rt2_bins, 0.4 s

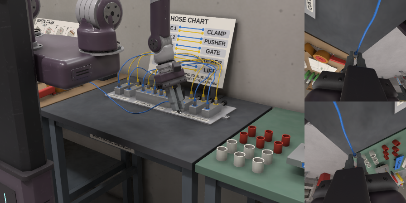R 306 -286 137, -3 -35 -94, 94 -33 10, 13. L 307 225 133, -3 35 -94, -92 -37 -11, 13. Base. Camera -730 -1020 621, 73 59 -34, 63 -78 -2

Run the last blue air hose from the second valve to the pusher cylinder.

0 157 137 145 172 108 93 255 157 114 146 86 105 167 255 128 128 128
